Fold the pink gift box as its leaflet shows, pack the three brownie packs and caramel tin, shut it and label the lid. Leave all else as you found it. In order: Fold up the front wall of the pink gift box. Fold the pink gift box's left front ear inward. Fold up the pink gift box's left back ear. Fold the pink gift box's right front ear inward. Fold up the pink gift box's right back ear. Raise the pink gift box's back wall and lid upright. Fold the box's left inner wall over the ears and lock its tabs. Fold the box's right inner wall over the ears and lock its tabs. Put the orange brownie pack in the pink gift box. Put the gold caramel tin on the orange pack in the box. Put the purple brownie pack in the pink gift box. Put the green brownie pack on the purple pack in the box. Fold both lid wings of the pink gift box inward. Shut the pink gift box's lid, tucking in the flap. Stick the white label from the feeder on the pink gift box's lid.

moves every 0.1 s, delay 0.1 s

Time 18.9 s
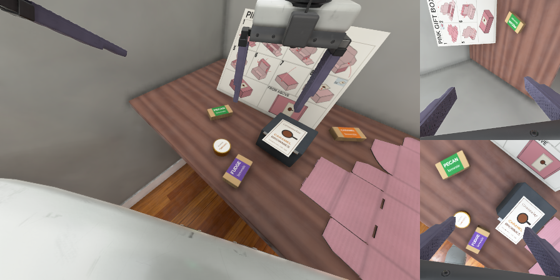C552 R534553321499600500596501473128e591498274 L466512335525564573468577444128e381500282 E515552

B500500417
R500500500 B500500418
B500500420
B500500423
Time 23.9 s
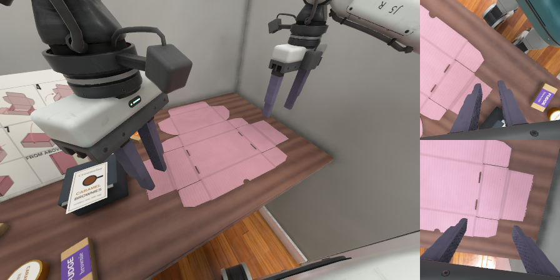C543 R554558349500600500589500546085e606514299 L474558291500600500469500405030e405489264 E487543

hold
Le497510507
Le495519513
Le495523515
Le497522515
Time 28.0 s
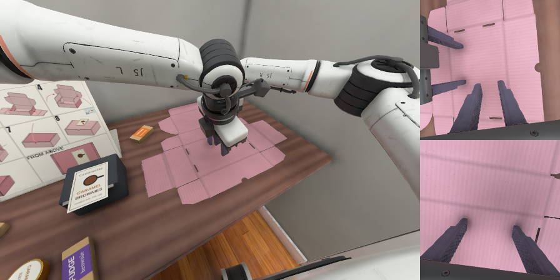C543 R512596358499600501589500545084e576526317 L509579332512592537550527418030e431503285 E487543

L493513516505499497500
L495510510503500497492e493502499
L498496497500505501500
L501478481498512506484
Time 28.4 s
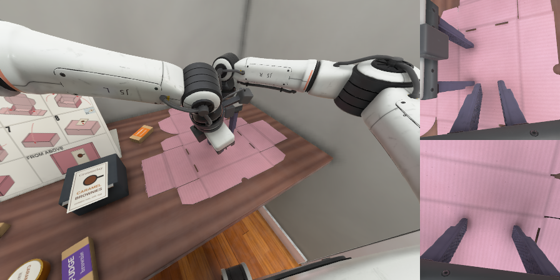C543 R512595358499600501589500545084e576526317 L507581335515590541549530418024e428503284 E487543

L500474467498521511500
L495483459498530514494
L491493455497536517500
L488499452496540518493
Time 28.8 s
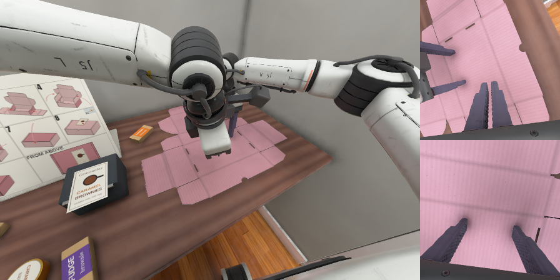C543 R512595358499600501589500545084e576526317 L505573318512593534506534406007e424497280 E487543

L486505452496543518500
L483509454496544516500
L478517462497543515500e485506498
L473527471498542514500e482511500
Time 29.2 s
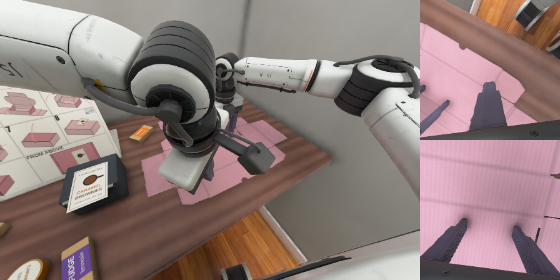C543 R512595358499600501589500545084e576526317 L497576298508597525441524423000e418498279 E487543

L470530487499536512500e479516500
L469525504499527509500e476517498
L473516520499516505500
L480508532500507501500
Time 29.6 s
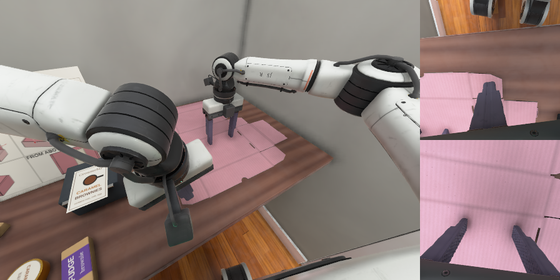C543 R512595358499600501589500545084e576526317 L485586298505597522412515455000e408505278 E487543

L489503539501502498500
L497501542501500497500
L508501540501499497500
L518501538502499497500
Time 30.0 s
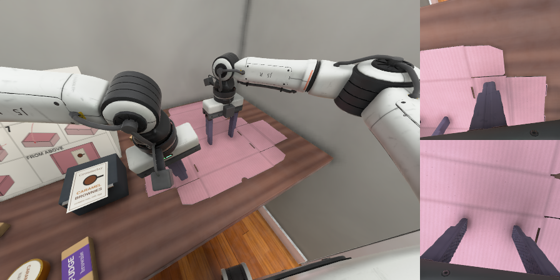C543 R512595358499600501589500545084e576526317 L483587314509597523412518456000e406511279 E487543

L527501531503500496500
L534500522503500495500e523501512
L537501510502500496500
L535501500
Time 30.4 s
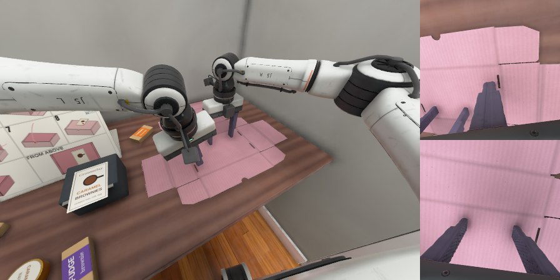C543 R512596358499600501589500545084e576526317 L497587323514595526413525457000e416512285 E487543

L515499506501500498500
L487495524500501496500
L464494529499500497500
L453497521498500503500
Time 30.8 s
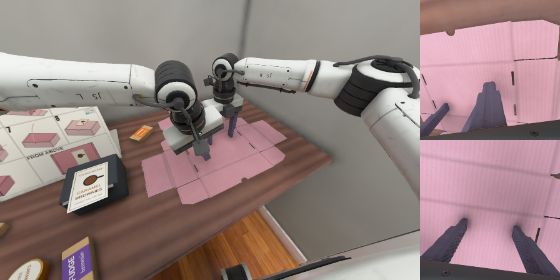C543 R512596358499600501589500545084e576526317 L494585330518595526414528457000e413514284 E487543

L448499511498500508500
L444500504498499512500
L444503506498499513500
L447507515497499512500e492497494
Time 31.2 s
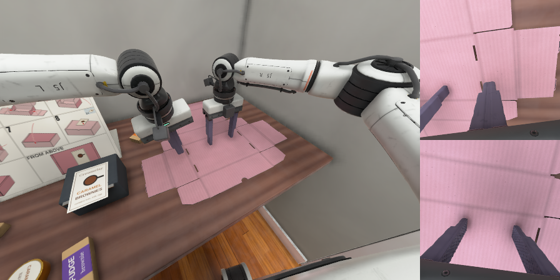C543 R512596358499600501589500545084e576526317 L471585333503597524411514456000e405513279 E487543

L450510523496499510500e497501498
L455511529496500509500e502505503
L468510523497500506500
L486506511
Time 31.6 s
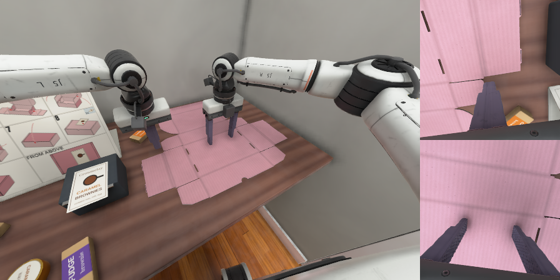C543 R512595357499600501589500545084e576526317 L452588343491598519411501455000e404515279 E487543

L498502504500500501500
L501501502
hold
hold
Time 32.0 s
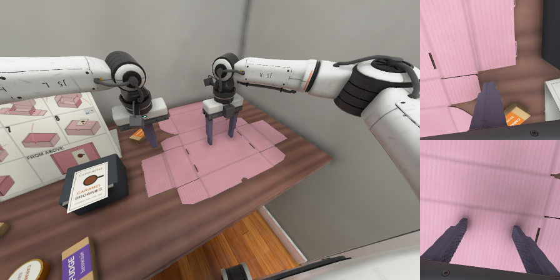C543 R512595358499600501589500545084e576526317 L451589344490598519411500455000e404515280 E487543

hold
L501503503
hold
hold
hold
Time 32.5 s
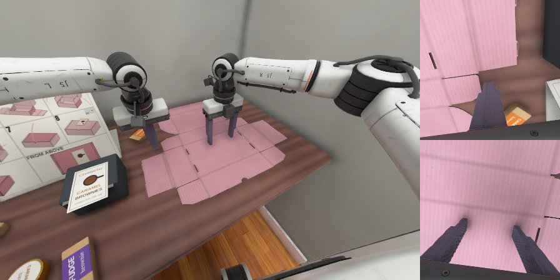C543 R512595358499600501589500545084e576526317 L452589344490598519411500455000e405515280 E487543

L515494485499492498510
L529488469498484495515
L535490461498480495500
L534496459499477495520
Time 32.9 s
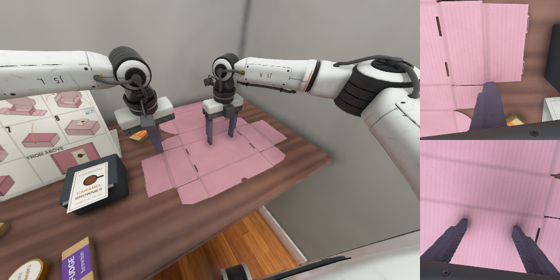C543 R512595358499600501589500545084e576526317 L461585333492598516421504439001e406512279 E487543

L534499459500477496500e511486500
L534500459499477496505e514485501
L534500459499476496500
L534500460499476495504
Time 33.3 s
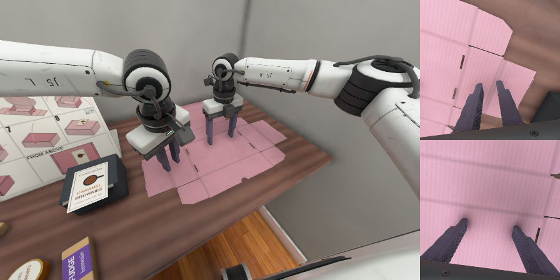C543 R512595358499600501589500545084e576526317 L476584314493599514447508415025e412505280 E487543

L537501464499474495500
L541503470500472496500
L546506486500470496500
L550508502501469495500e549497510
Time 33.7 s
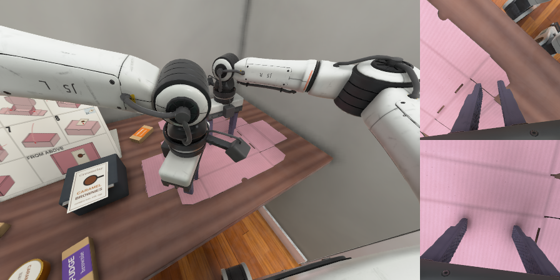C543 R512596358499600501589500545084e576526317 L494585301494599512486511402029e426501283 E487543

L552510513501468495500e552500508
L550511517501469496500
L545513518501472496500
L538516516501476496500e537518506
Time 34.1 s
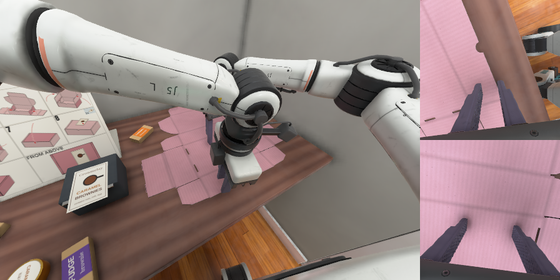C543 R512595358499600501589500545084e576526317 L515589306494599510531512406029e448503286 E487543

L522519512500486497500e518525509
L507519509499495498500
L498513509
L496505509
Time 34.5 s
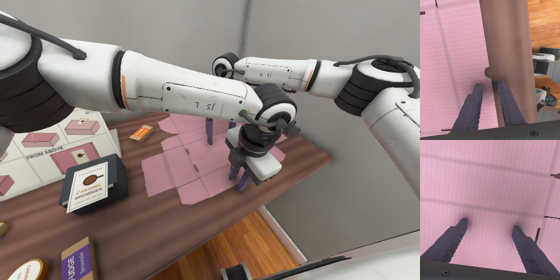C543 R512595358499600501589500545084e576526317 L521595309496600508544509411030e453511288 E487543

L494505513
L492505516
L491505517
L492505517
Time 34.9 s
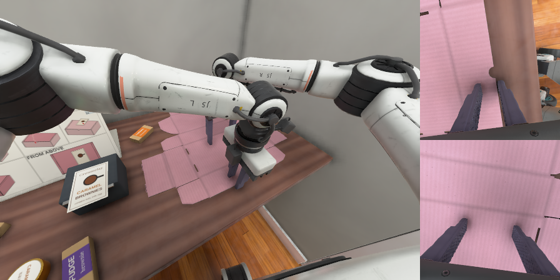C543 R512595358499600501589500545084e576526317 L520595312497600506543507410031e451512289 E487543

L493504515
L493504515
hold
hold
L493502515
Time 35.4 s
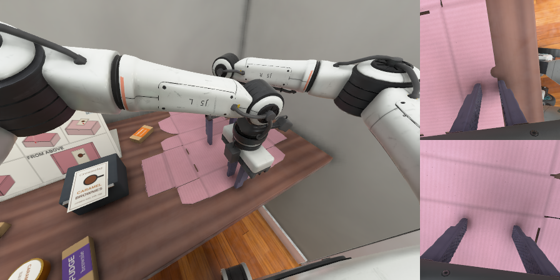C543 R512595358499600502589500545084e576526317 L520595312497600505543506410031e451513289 E487543

L493500515
L493498514
L495495512
L495493512
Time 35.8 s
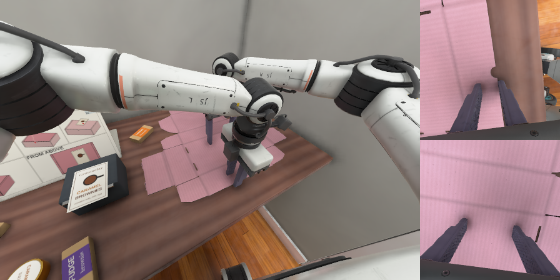C543 R512595358499600502590500545084e576526317 L519594313496600506543507410031e451512289 E487543

L494491513503499501500
L494487514
R503520496 L493485516504499501500
L492483518506499500500
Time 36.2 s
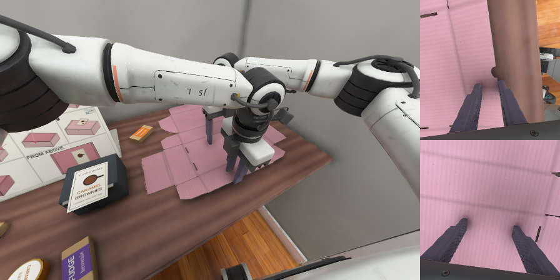C543 R512595358499600502590500544084e576526317 L519589314496600506543507410031e450510288 E487543

L491481520509499499500
L488480525511499498500
L486482529511499496500
L483487534512499494500
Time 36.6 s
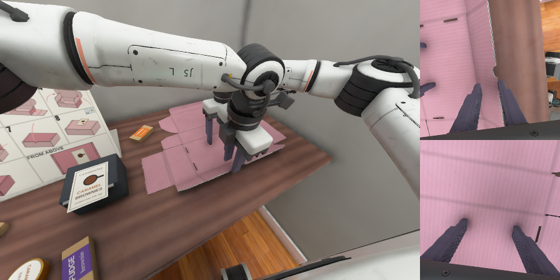C543 R512595358499600502590500544084e576526317 L516580320501599517545515412031e444504287 E487543

L482495536513499494500
L482504536514498494500
L483513533513498494500
L486521527510499495500
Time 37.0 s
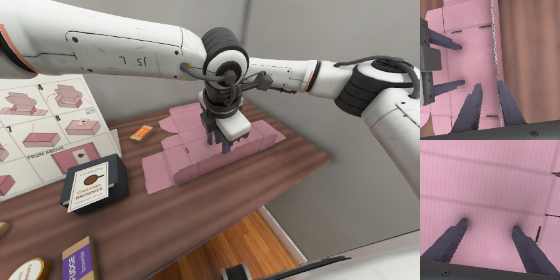C543 R512595358499600502590500544084e576527317 L509576333511593535549525417028e432502285 E487543

L490526520507499497500
L494525511503500498500
L495511507502501499493
L497492492500507503500
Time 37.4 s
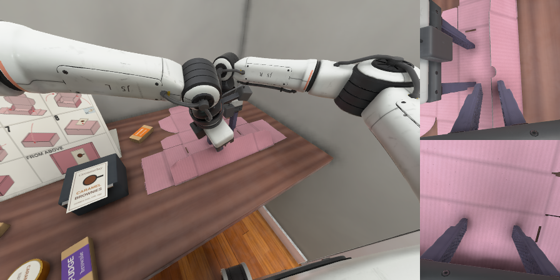C543 R512595358499600502590500544084e576526317 L507582338516590541551529419029e427505285 E487543

L499477476499515508486
L497477466499524512500
L492486460498531515490
L488495455497537517500
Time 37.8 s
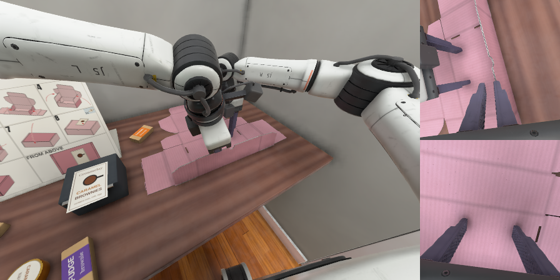C543 R512595358499600502590500544084e576526317 L505574323514592536517533407008e424500281 E487543

L488500453497540518492e491492493
L487502452496542517500e492494494
L487502455496540515500
L491502472497525509500
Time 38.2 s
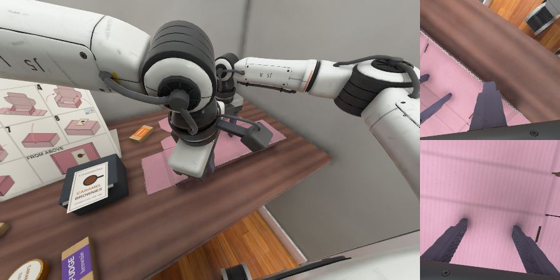C543 R512595358499600502590500544084e576526317 L500574303509596525454527415000e420498279 E487543

L497502491498509504500
hold
hold
L486516493500517505500
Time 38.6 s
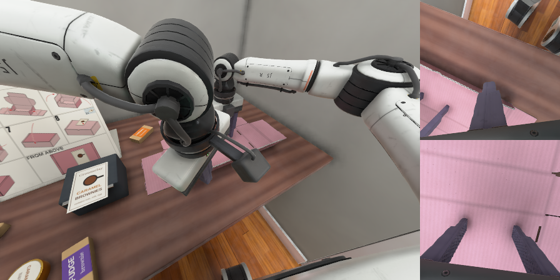C543 R512595358499600502590500544084e576526317 L499574300507597524446524419000e420498279 E487543

L472530487500533510500
L467532493500534510500
L469526505500528508500
L474515521500516504500e478513494
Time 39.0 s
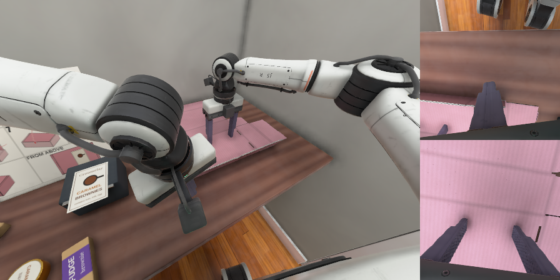C543 R512595358499600502590500544084e576526317 L486586298505597522413515452000e409506279 E487543

L481506534501505501500e484509495
L491501542501500498500e492509499
L499501543501500497500
L510501541502500496500
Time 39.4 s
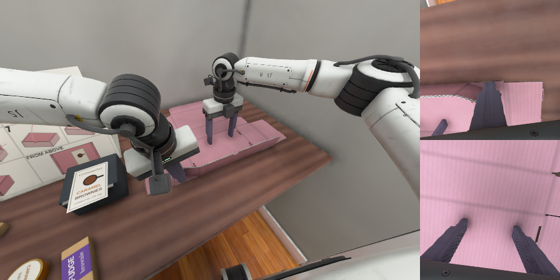C543 R512595358499600502590500544084e576526317 L481587313508597523412517457000e405510278 E487543

L521502537503500496500
L531502529503500496500
L537501520503500496500
L538500507502499497500
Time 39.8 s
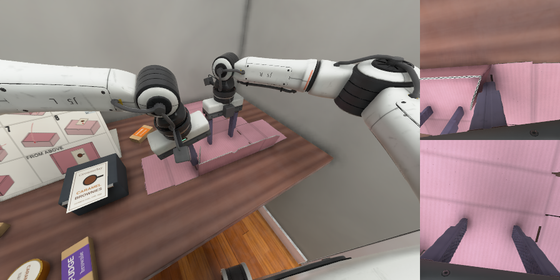C543 R512595358499600501590500544084e576526317 L493587325514596526413524458000e414513284 E487543

L531500499501500498500
L505497512500500496500
L478495528499500495500
L458496527499500500500e473503490
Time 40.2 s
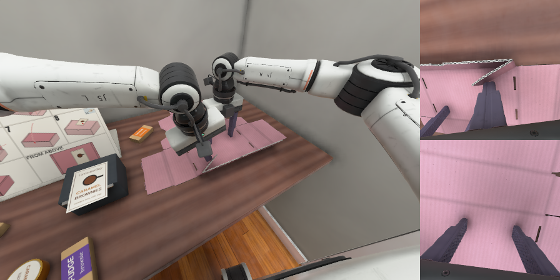C543 R512595358499600502590500544084e576526317 L496586330518595526414528457000e415515285 E487543

L450498517499500506500e476496488
L446499508498500510500e480494488
L444502504497499512500e484494489
L445505510497499512500
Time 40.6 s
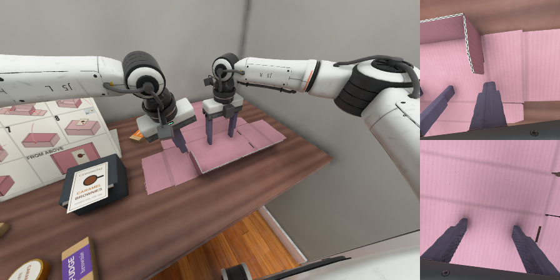C543 R512595358499600502590500544084e576526317 L473585335506597524411516457000e406513280 E487543

L448507519497500511500
L452510526496500510500
L459512528496500508500
L476508519498500505500
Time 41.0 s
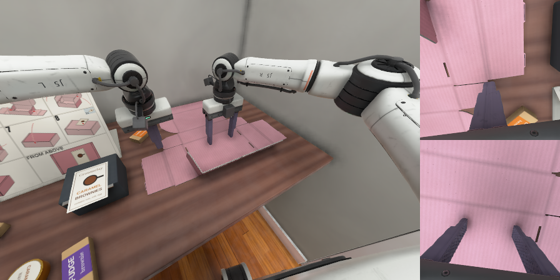C543 R512595358499600502590500544084e576526317 L453589345493598519410502456000e404515280 E487543

L492504507
hold
hold
L501507504
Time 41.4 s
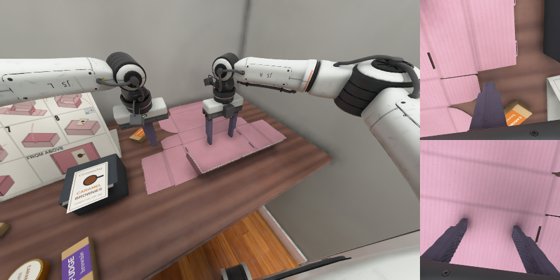C543 R512595358499600502590500544084e576526317 L451589346491598519410500456000e405516280 E487543

L502513506
L502517507
L502516507
L505510506500501500500
